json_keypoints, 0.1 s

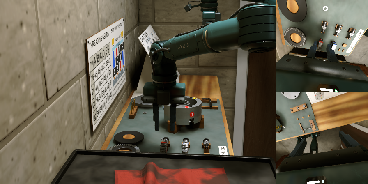R 378 -341 244, -1 0 -100, -1 -100 0, 110. L 501 220 102, 0 0 -100, -100 -1 0, 32. Base. Camera 406 1196 505, 16 -94 -30, -99 -16 -3
{"right": {"points": [378.7, -341.2, 363.8, 378.4, -275.8, 244.0, 377.5, -405.8, 243.6]}, "left": {"points": [500.8, 220.0, 221.9, 474.5, 220.1, 101.9, 526.5, 220.4, 101.8]}, "base": [0.0, 0.0, 0.000]}

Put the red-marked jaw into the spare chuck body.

{"right": {"points": [378.8, -341.4, 364.4, 378.6, -276.0, 244.6, 377.6, -406.0, 244.2]}, "left": {"points": [501.5, 223.7, 204.8, 475.7, 223.6, 84.7, 527.7, 224.3, 84.8]}, "base": [0.0, -0.2, 0.000]}
